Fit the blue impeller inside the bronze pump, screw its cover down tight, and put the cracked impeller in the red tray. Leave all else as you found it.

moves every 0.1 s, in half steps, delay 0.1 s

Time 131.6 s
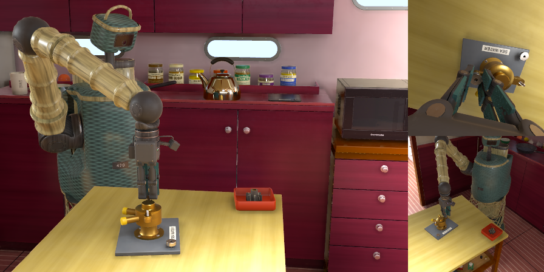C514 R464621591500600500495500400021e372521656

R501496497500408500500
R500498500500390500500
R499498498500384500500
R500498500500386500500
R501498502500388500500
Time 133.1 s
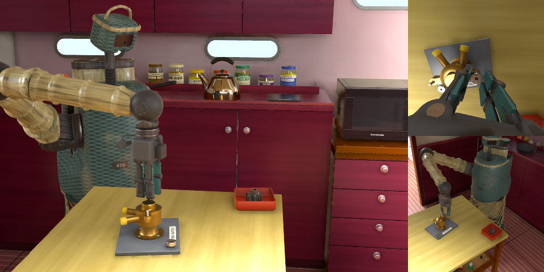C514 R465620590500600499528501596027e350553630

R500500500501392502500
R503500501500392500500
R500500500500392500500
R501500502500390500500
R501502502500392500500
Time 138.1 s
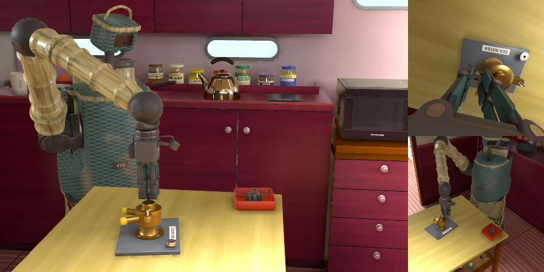C514 R464621591500600500496500400021e371522655

hold
R500500500500496500510
R502500499500472500506
R502498499500440500500
R502498499500410500500
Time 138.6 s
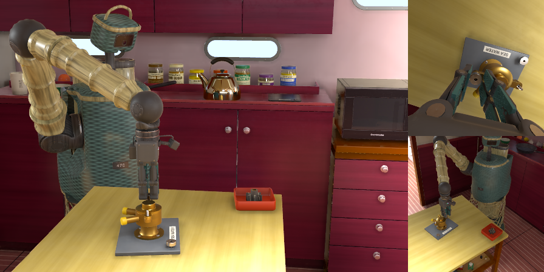C514 R465621591500600500510500401027e370523653

R499496498500392500500
R500496500500386500500
R500496500500384500500
R500498500500386500500
R500502500500386500500
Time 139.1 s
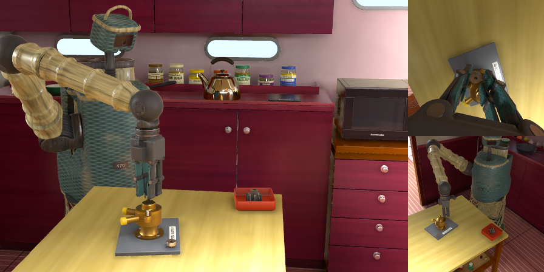C514 R465620590500600500590500456027e360534643

R501502502500386500500
R501500502500388500500
R501500502500388500500
R500500500500390500500
R500500500500390500500
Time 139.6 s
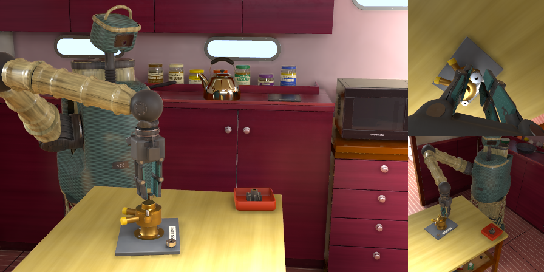C514 R465620590500600500583500556027e353546634

R500500500500392500500
R500502500500392500500
R501500502500392500500
R501500502500392500500
R500500500498392501500
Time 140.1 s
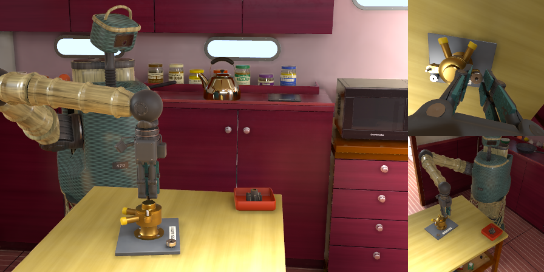C514 R465620590500600500507500600027e350556628

R500500500498392501500
R501500502501390502500
R501500502501390502500
R500502500500392500500
R500500500500396500500
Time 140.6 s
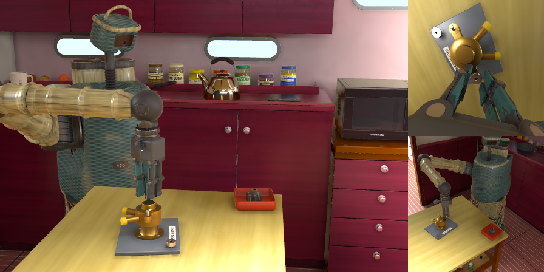C514 R465620590500600500414500550027e348565624

R500500500500396500500
R503502501500396500500
R501504502500396500500
R500504500498396501500
R500504500498398501500
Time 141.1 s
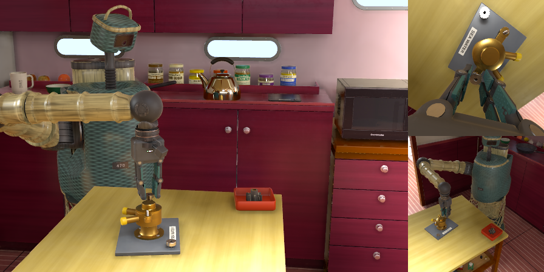C514 R465621590501600500410500457027e348572621

R501502502501408502500
R503502501500422500487
R504508499500472500500
R500502500500534500500
R501500497500576500500
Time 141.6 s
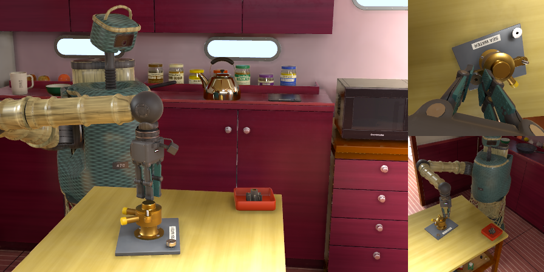C514 R465621591500600500449500414022e348576619

R502500499500596500500
R502500499500606500492
R502500499500606500500
R501500497500606500500e501478509
R501500497500606500500
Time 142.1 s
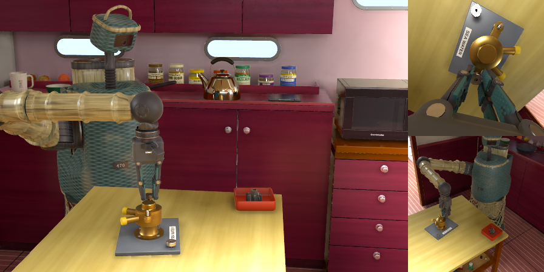C514 R465621591500600500402500480021e348570621

R501498497500606500500
R501498497498608501500
R502498499498610501500
R501498497500612500500
R501498497499610498500
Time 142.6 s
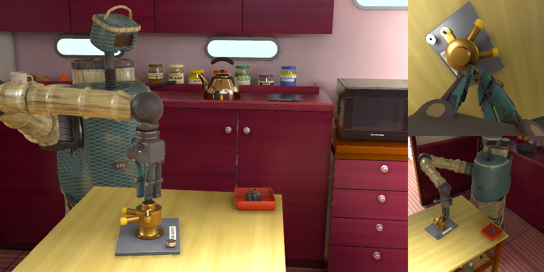C514 R465621591500600500436500577021e349563625

R501498497498610501500
R501498497498612501500
R502498499500612500500
R501498497499610498500
R501498497497610499500e508468519
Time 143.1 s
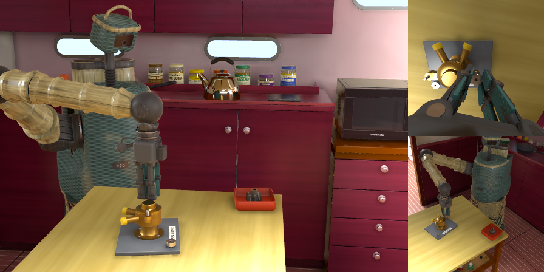C514 R465621591500600500531500595021e351554629

R501498497498612501500
R501498497500612500500
R501498497500612500500
R501498497498614501500
R502498499498616501500
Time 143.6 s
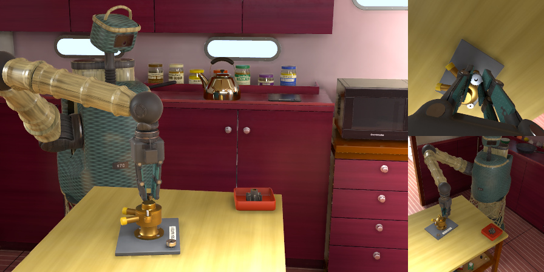C514 R465622591500600501594500533021e353545634

R502498499498616501500
R501498497498616501500
R501498497500616500500
R501498497500618500500
R502498499498618501500
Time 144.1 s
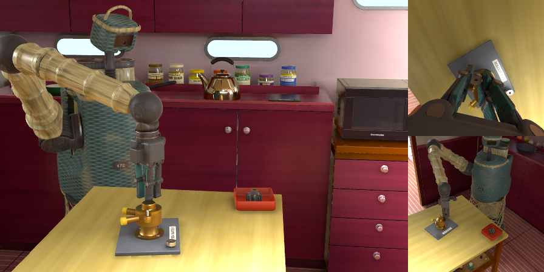C514 R464622591501600500567500426021e360534643

R502498499498608501500e545452547
R502498499500592500500
R501496497500562500500
hold
R501496497498506501500
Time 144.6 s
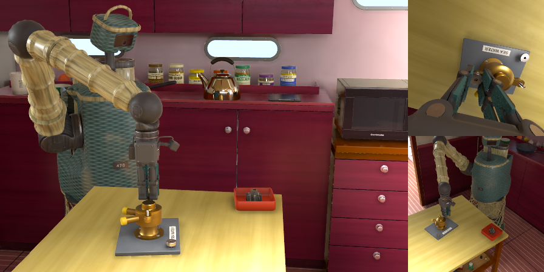C514 R464622591501600500498500400021e369524653

hold
R500500500500500500500
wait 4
R502498499500470500510
R502498499500436500506
R501496497500408500500
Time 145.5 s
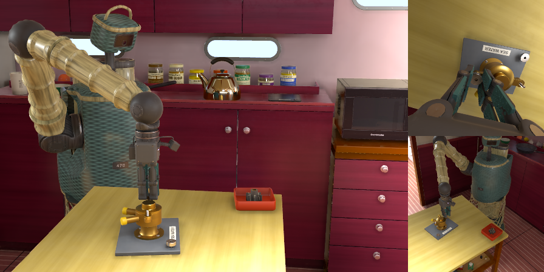C514 R464622591500600500498500400021e368524652

R500496500500392500500
R500494500500386500500
R500494500500386500500
R500498500500386500500
R500500500500386500500
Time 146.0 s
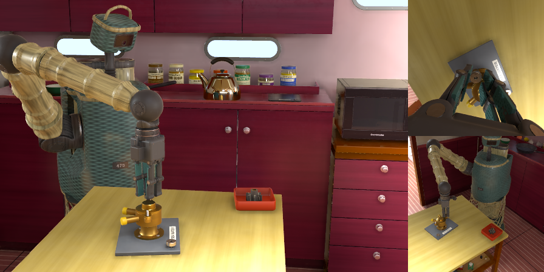C514 R464620590500600500578500438027e359535642

R500500500500388500500
R501500502500390500500
R501502502500392500500
R500502500500392500500
R500500500500392500500
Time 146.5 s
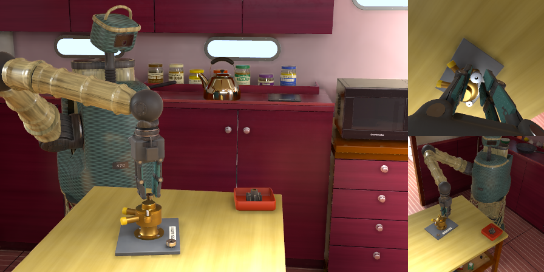C514 R465620590500600500589500546027e353547633

R500500500500392500500
R503500501500390500500
R501502502500390500500
R500500500500390500500
R500500500498392501500
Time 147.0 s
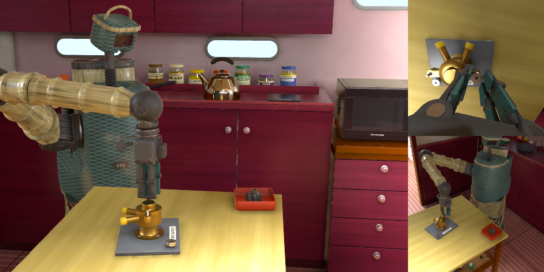C514 R465620590501600500508500600027e349557628

R500500500498392501500
R501500502501392502500
R501500502501392502500
R500500500500392500500
R500500500500394500500
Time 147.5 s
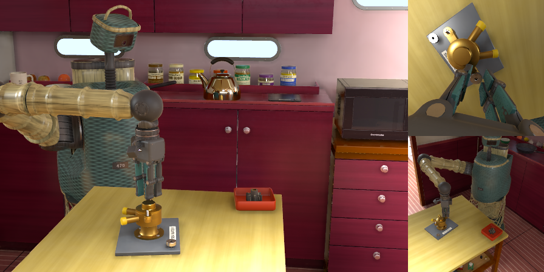C514 R465620590500600500420500560027e348565624

R500502500500396500500
R503504501500396500500
R501504502500396500500
R500504500498396501500
R500504500498396501500
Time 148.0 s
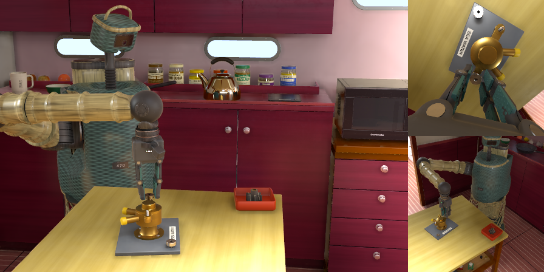C514 R465621590500600500405500467027e348572621

R501502502500404500500
R503502501500418500487
R505504497500468500500
R502502499501530502500
R501502497500574500500
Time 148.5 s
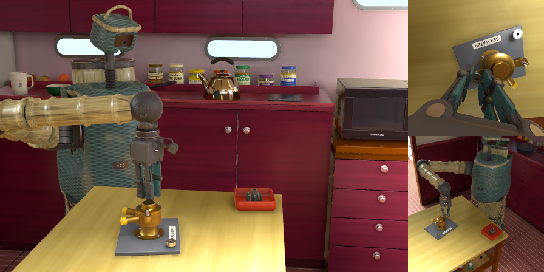C514 R464621591500600500450500413021e348577619

R502502499500596500500e499484506
R502502499500604500492
R502502499500604500500
R501502497500604500500
R501502497498606501500
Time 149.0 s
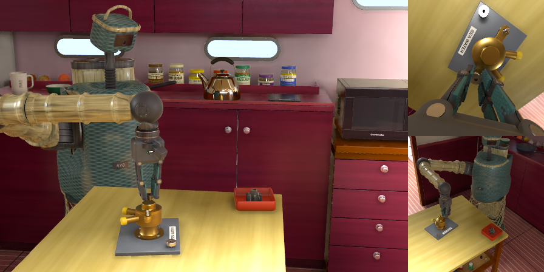C514 R465621591500600500403500477021e348572621

R501502497498606501500
R501502497500606500500
R501502497500604500500
R501502497498606501500
R501502497498608501500
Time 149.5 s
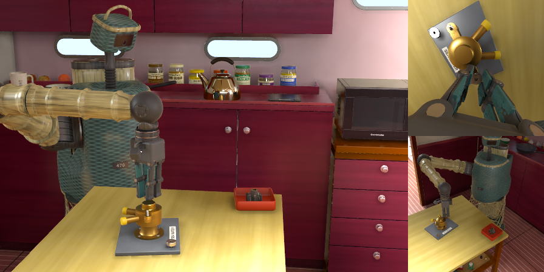C514 R465621591500600500426500568021e348564624

R501502497500610500500e504474514
R501502497500610500500
R501502497498610501500
R501502497498610501500
R501502497498610501500
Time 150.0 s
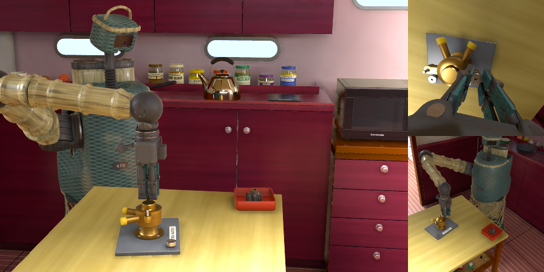C514 R465621591500600500517500598021e350556628

R501502497499610498500
R501502497500610500500
R501502497498610501500
R501502497498610501500
R501502497498612501500
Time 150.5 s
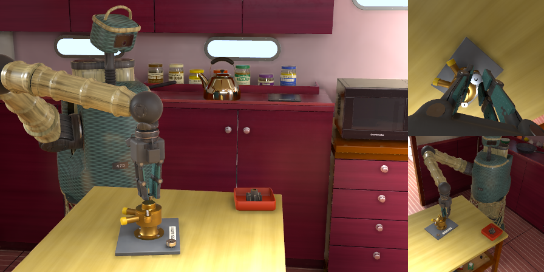C514 R465621591500600500593500537021e353546634

R501502497498614501500
R501502497500614500500
R501502497500614500500
R501500497498616501500
R502500499498618501500
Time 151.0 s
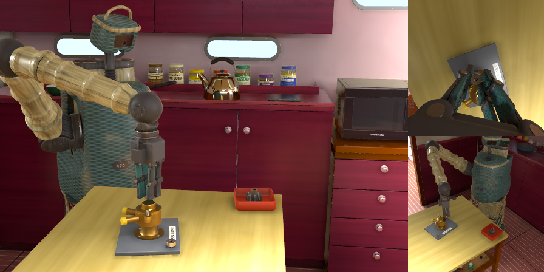C514 R465621591501600500585500447021e359535642

R502500499498612501500
R501500497500596500500
R501500497500572500500
R501500497500538500500
hold
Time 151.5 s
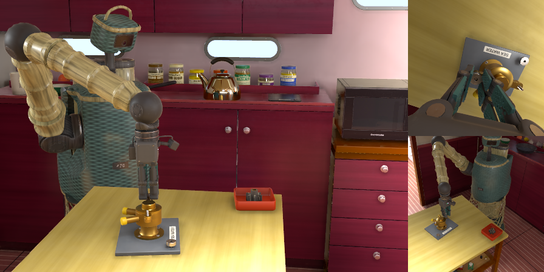C514 R464622591501600500500500400021e367525651

hold
R500500500
hold
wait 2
R500500500500494500510
R502500499498468501506
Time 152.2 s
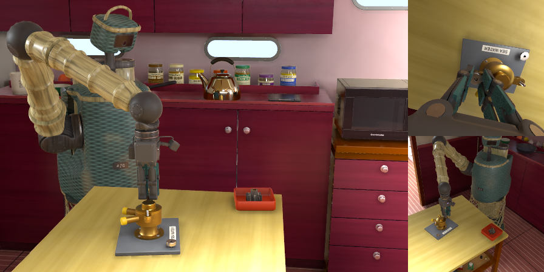C514 R464622591501600500494500400021e368525652

R502500499498438501500
R501498497500410500500
R500498500500392500500
R500496500500384500500
R500496500498384501500
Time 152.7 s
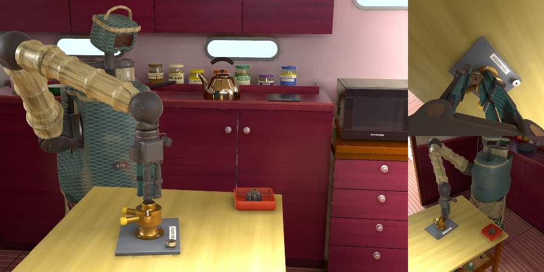C514 R465621590500600500563499422027e362532645

R500498500500386500500
R500500500501386502500
R500500500500388500500
R501500502500390500500
R501500502500392500500
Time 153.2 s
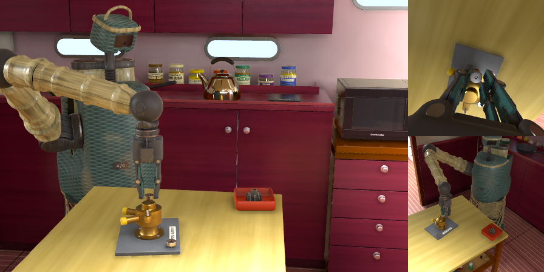C514 R465620590500600500599500517027e354543636

R501500502500392500500
R500500500500390500500
R500500500500392500500
R502502499500392500500
R503504501500392500500
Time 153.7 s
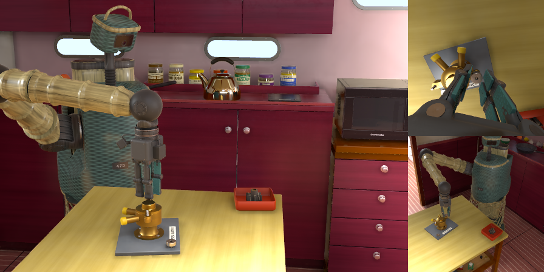C514 R464620590500600500538500592027e350554629

R500500500498392501500
R501498502498390501500
R501500502501390502500
R500502500501394502500
R500502500500394500500
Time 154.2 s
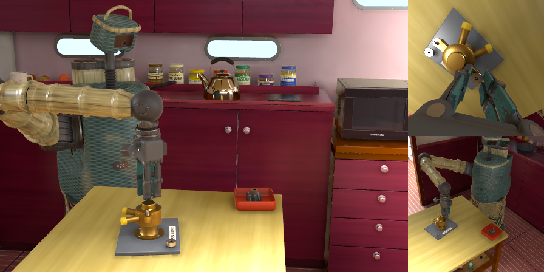C514 R465620590500600500442500581027e349563625

R501500502500396500500
R501502502500396500500
R502502499500396500500
R500502500500396500500
R500502500500396500500
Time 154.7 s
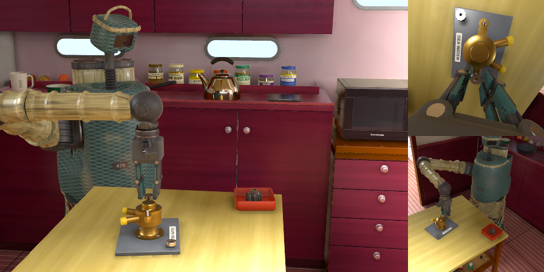C514 R465621590500600500400500497027e348570622

R500504500498398501500
R501504502498396501500
R501504502501404502500
R501502502501416502487
R506502498500460500500
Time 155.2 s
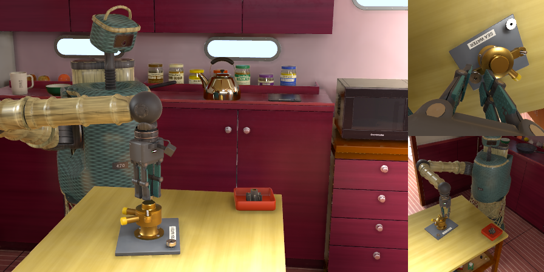C514 R464621591500600500441500419027e347577619

R503502498500522500500
R501502497499570498500e499492503
R502502499500594500500
R502502499500604500492
R502502499500606500500
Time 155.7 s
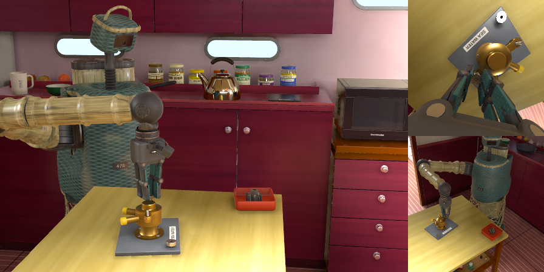C514 R465621591500600500420500440021e348576620

R501502497500608500500
R501502497498608501500
R501502497498606501500
R501502497500606500500e501478509
R501502497500606500500
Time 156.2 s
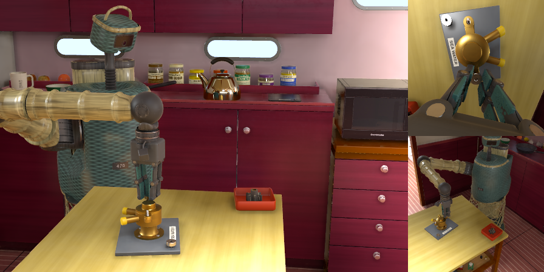C514 R465621591500600500409500542021e348568622

R501502497500608500500
R501502497498610501500
R500500500500492500500
hold
hold
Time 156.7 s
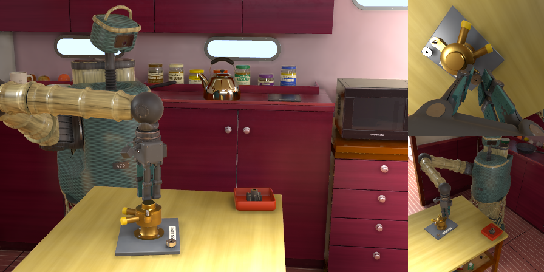C514 R465622591500600500442500581021e349563625

hold
hold
R500500500500518500490
R500500500500540500500
R500500500500548500500
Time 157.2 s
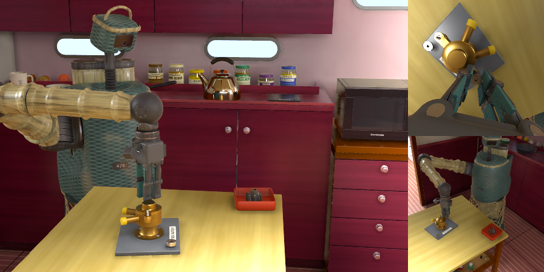C514 R465622591500600500443500582021e348564624

R500500500500542500500
R500500500500526500500
hold
hold
R500500500500518500500
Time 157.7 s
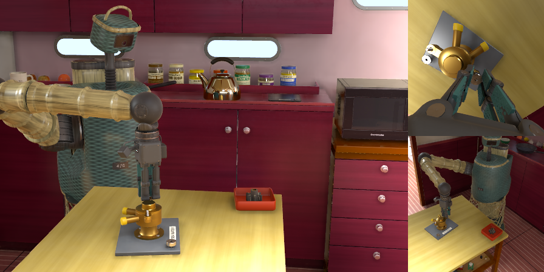C514 R465622591500600501464500593020e349562625

R500500500500532500500
R500500500501526502500
hold
hold
R500500500500504500510
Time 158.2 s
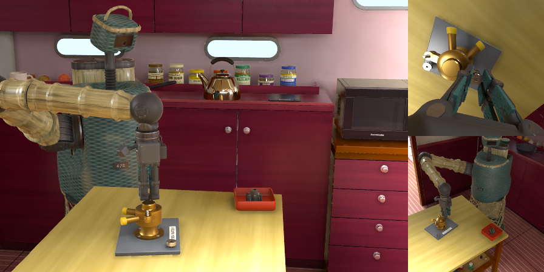C514 R465622591500600501477499597021e349561626

hold
hold
hold
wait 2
R501496502
R501488502
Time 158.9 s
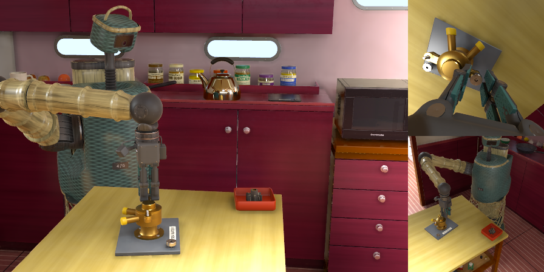C514 R464622590500600501479499598031e349561626

R502478499498498501513
R506474491498490501500
R514476478500480500500
R525486455500460500500
R536492431500442500500
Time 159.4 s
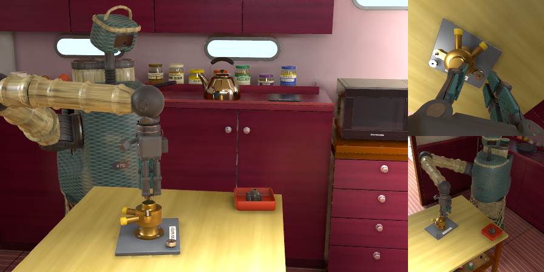C514 R466617588500600500471499596044e351560626

R544498418500436500500
R547502411499436498500
R544506415497436499500
R540514423497436499500
R533534442497436499500
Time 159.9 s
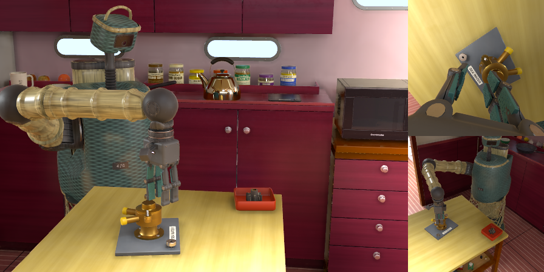C514 R477616567500600501424499565044e370569622

R522556461497438499500
R511572481497442499500
R503574493499450498500
R500558500500464500500
R500536500500478500500
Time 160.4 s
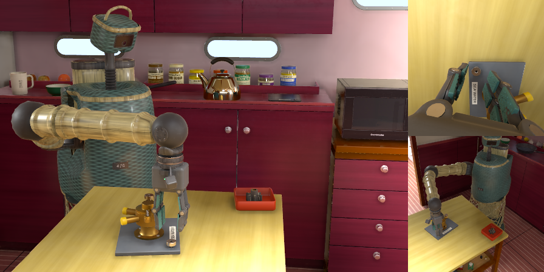C514 R482629558500600501402500521044e378580619

R501514502498488501500
hold
hold
hold
hold
R498510501500500500487
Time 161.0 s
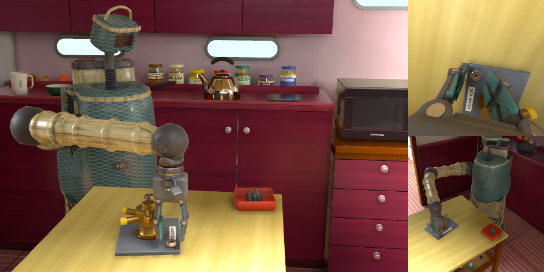C514 R482635558500600500400500506044e378583618

R498522501
R500526500
R503522501
R501512502
hold
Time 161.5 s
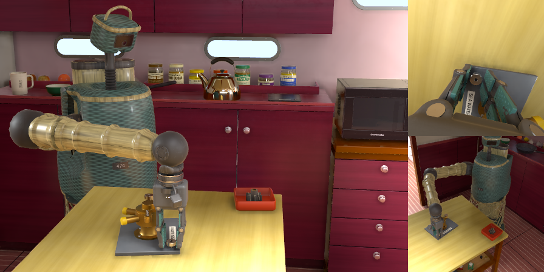C514 R482640558500600500400500505031e377585618

hold
R501498502500500500484
hold
hold
R500500500
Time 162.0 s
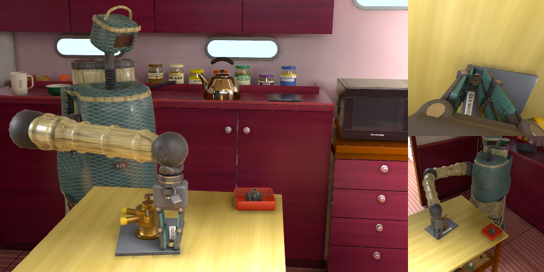C514 R482641558500600500400500506022e377585618

hold
R500500500500500500493
hold
R500500500500502500504
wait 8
R500490500500498500500
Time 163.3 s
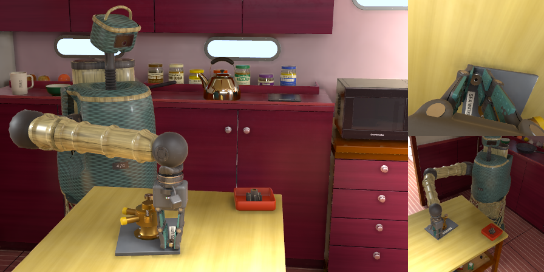C514 R482641558500600500400500506021e377585618

R500476500500492500500
R500452500499476498500
R500432500500458500500
R500414500500444500500
R499406503500438500500
